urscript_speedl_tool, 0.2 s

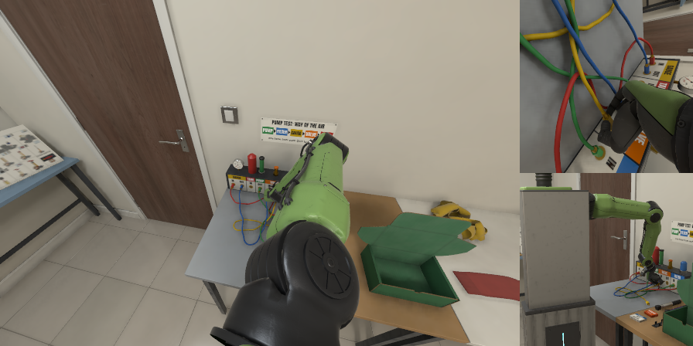R 97 689 616, 54 64 55, -84 39 37, 2, tips 18 34 106, 19 57 108, 6 46 62, -10 43 56. Base. Head -69 40. Camera 733, 0 64 77, 100 0 0

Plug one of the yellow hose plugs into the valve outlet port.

speedl(in_tool([-0.001, 0.015, 0.020, -0.15, 0.15, -0.17]), a=5)
rq_move(255)
set_thumb([0.000, 0.000, 0.000])
set_index([0.000, 0.000, 0.000])
set_middle([0.000, 0.000, 0.000])
set_ring([0.000, 0.000, 0.000])
set_base([0.000, 0.000, 0.00])
set_head([0.00, 0.00])
